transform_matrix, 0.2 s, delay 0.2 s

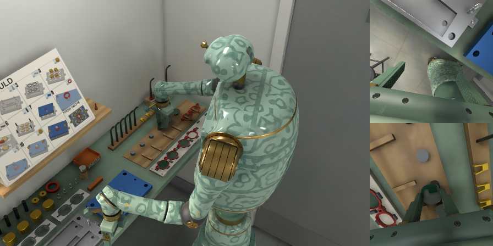R 417 -427 865, 0 -1 -100, 90 -45 1, 38. L 387 263 910, 0 0 -100, 0 -100 0, 110. Base. Camera -93 1138 2321, 18 -73 -66, -97 -26 1
right matrix: 0.445 0.895 0.005 0.417 0.895 -0.445 -0.009 -0.427 -0.006 0.008 -1.000 0.865; gripper: 0.038
left matrix: 1.000 0.000 -0.002 0.387 0.000 -1.000 -0.001 0.263 -0.002 0.001 -1.000 0.910; gripper: 0.110
base: 0.000 0.000 0.000

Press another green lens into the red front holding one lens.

right matrix: 0.382 0.924 0.000 0.334 0.924 -0.382 -0.004 -0.420 -0.003 0.002 -1.000 0.872; gripper: 0.031
left matrix: 1.000 0.000 -0.001 0.386 0.000 -1.000 -0.001 0.263 -0.001 0.001 -1.000 0.910
